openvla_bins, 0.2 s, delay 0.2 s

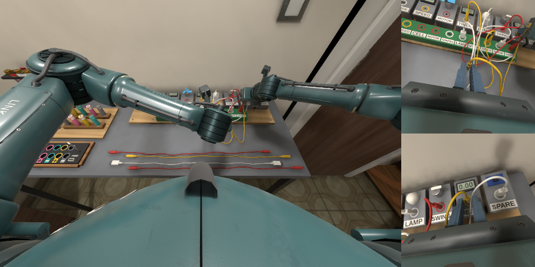R 218 -165 652, 1 -12 99, 100 1 -1, 18. L 31 -43 502, 1 -12 99, 100 1 -1, 9. Base. Head 0 52. Camera 477, 0 -62 -79

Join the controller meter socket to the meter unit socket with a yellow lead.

128 128 102 127 128 125 43 128 124 128 128 128 128 0 128 128 128 128 128
